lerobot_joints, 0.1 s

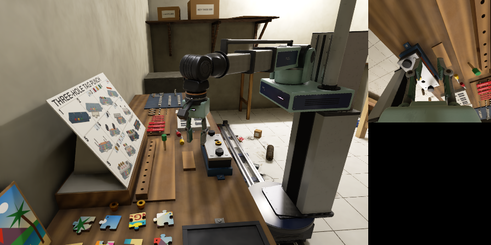R joints -41 92 127 127 -1 -93 -22, 587 461 136, 0 -3 -100, 90 -44 1, 35. Torso joints 687. Base. Camera 648 1079 443, -3 -93 -37, -100 5 -3
{"j1.pos": -41.2, "j2.pos": 92.1, "j3.pos": 126.8, "j4.pos": 126.8, "j5.pos": -1.5, "j6.pos": -93.5, "j7.pos": -22.5, "grip.pos": 36, "t1.pos": 686.6, "forward.pos": 0.0, "left.pos": 0.0, "turn_left.pos": 0.0}

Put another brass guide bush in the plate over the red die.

{"j1.pos": -40.8, "j2.pos": 92.0, "j3.pos": 168.8, "j4.pos": 168.8, "j5.pos": -0.7, "j6.pos": -92.5, "j7.pos": -25.3, "grip.pos": 36, "t1.pos": 686.6, "forward.pos": 0.0, "left.pos": 0.2, "turn_left.pos": 0.0}
